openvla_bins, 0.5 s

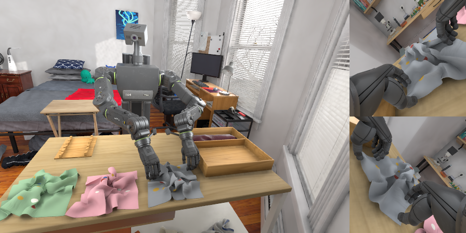R -92 228 707, -8 93 36, 64 33 -70, 31, tips 13 18 105, 18 61 105, 3 61 105, -11 62 102, -23 63 92. L 52 216 773, -8 93 36, -38 -36 85, 30, tips 12 -18 105, 18 -61 105, 3 -61 105, -11 -62 102, -23 -63 92. Base. Camera 499, 8 -93 -37

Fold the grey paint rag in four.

128 128 128 128 128 128 99 128 128 128 128 128 128 128 128 128 128 128 128 128 128 128 127 128 128 128 128 128 97 128 128 128 128 128 128 128 128 128 128 128 128 128 128 128 128 128 128
